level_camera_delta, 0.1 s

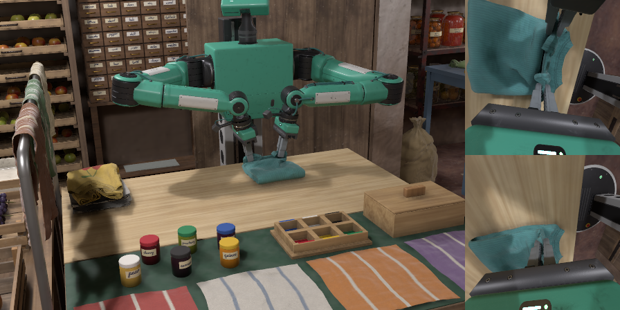R 37 630 1830, 17 98 14, -33 -8 94, 6. L 149 631 1866, -21 98 1, -31 -7 95, 6. Base. Camera 1462, -1 32 95, 100 4 0

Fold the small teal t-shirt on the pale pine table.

R501500499502499500499 L501500499502500501498 B500500500
